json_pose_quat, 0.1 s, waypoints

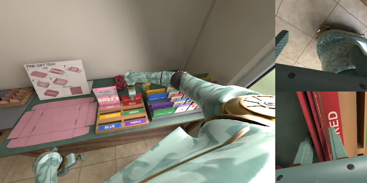R 523 -243 860, 0 1 -100, -93 37 1, 27. L 346 264 736, 0 0 -100, 0 -100 0, 110. Base. Head -32 48. Camera 113 -42 1433, 57 -35 -74, -53 -85 0
{"right": {"position": [0.523, -0.243, 0.860], "rotation": [0.000, -0.562, 0.827, 0.004], "gripper": 0.027}, "left": {"position": [0.346, 0.264, 0.736], "rotation": [0.000, -1.000, 0.000, 0.000], "gripper": 0.110}, "base": [0.000, 0.000, 0.000], "head": [-0.559, 0.837]}

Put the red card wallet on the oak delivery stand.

{"right": {"position": [0.522, -0.243, 0.860], "rotation": [0.002, -0.562, 0.827, -0.004]}, "head": [-0.545, 0.845]}
